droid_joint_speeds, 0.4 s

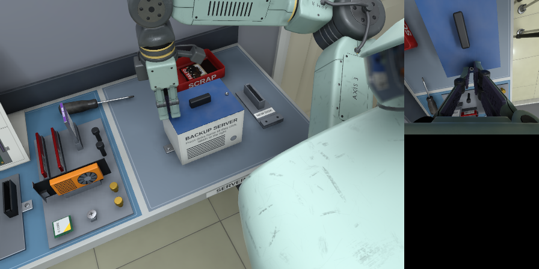R joints 45 115 -65 114 123 -101 1, 576 133 132, 0 0 -100, -98 22 0, 8. Torso joints 561. Camera 104 249 611, 60 -24 -77, -42 -91 -4

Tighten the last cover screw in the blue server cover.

[0.02, 0.00, -0.02, -0.03, 0.00, 0.00, 2.19, 1.00, 0.001]
